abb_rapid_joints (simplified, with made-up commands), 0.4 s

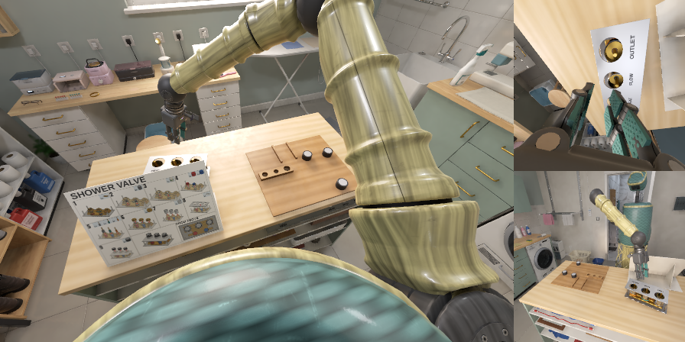R joints 119 9 48 90 -62 -40 11, 821 126 1089, 21 23 -95, -80 60 -3, 30. Torso joints 772. Base. Head -16 50. Camera 124 -22 1615, 61 -17 -77, -27 -96 0
MoveAbsJ [118.5,8.8,48.2,89.8,-62.2,-40.3,11.0], v10, fine, tool0;
g_MoveTo 29.7;
Set_torso [771.6];
Set_base [0.0,0.0,0.0];
Set_head [-15.9,50.3];

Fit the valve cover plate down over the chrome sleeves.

MoveAbsJ [129.1,6.0,32.0,103.1,-72.1,-7.6,48.5], v200, fine, tool0;
Set_torso [770.4];
